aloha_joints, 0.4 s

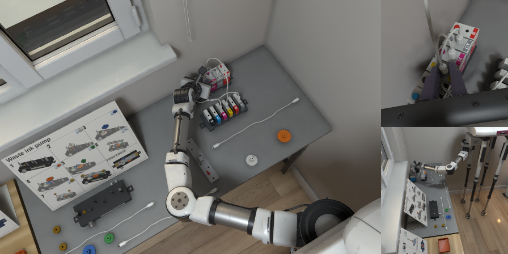R joints -52 78 92 86 -97 -43 26, 902 -43 115, 46 -57 -68, -78 -62 -1, 19. Torso joints 652. Base. Camera 309 246 1245, 37 -12 -92, -49 -87 -8
[-0.910, 1.362, 1.613, 1.495, -1.685, -0.745, 0.453, 0.17, 0.652, 0.000, 0.000, 0.000]

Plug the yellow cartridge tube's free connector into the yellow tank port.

[-0.970, 1.382, 1.590, 1.542, -1.717, -0.807, 0.477, 0.17, 0.652, 0.000, 0.000, 0.000]
